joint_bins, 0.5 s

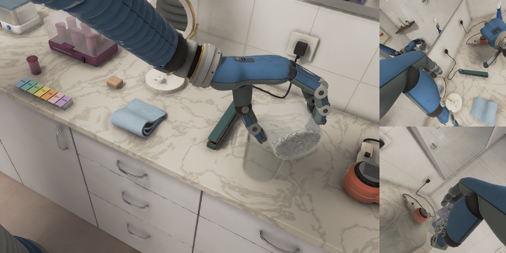R joints 100 -6 26 62 46 59 -65, 982 -159 232, 46 -43 -78, 84 -8 54, 103, tips 27 9 198, 37 138 200, 7 138 200, -22 136 194. L joints 153 -4 1 112 9 -3 -5, 706 232 425, 0 0 -100, -100 0 0, 154, tips 26 17 196, 37 -167 198, 7 -168 200, -22 -169 194. Torso joints 489. Camera 584 -595 742, 25 66 -71, 95 -29 6

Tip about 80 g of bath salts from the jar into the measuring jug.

120 115 121 112 135 138 103 146 127 127 128 128 128 128 128 128 128 128 128 128 128 128 128 128 128 128 128 255 128 128 128 128 128 128 128 128 128 128 128 128 128
